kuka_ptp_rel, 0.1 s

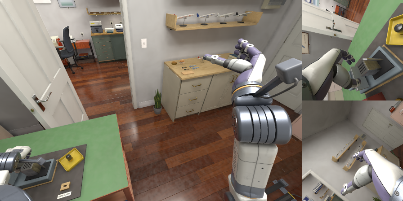R joints 37 1 -24 135 -19 -69 105, 541 -68 665, 73 66 17, 63 -75 20, 96, tips 15 -12 123, 21 106 124, 4 106 125, -13 107 122, -28 104 102. L joints -34 26 52 107 16 -60 -6, 206 705 159, -28 41 -87, -83 -55 0, 54, tips 15 -12 125, 24 -81 126, 7 -81 125, -10 -41 61, -21 -39 56. Torso joints 896. Base. Camera 132 25 778, 74 23 -63, 30 -96 0

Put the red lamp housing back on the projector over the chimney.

R: PTP_REL {A1 -0.01, A2 0.02, A3 0.03, A4 -0.04, A5 0.03, A6 0.05, A7 0.01}
L: PTP_REL {A1 -2.55, A2 -0.69, A3 2.20, A4 -0.81, A5 2.85, A6 2.21, A7 -1.89}
L: GRIP(53.4)
L: SET_ring({ring_x -0.1, ring_y 0.2, ring_z 0.9})
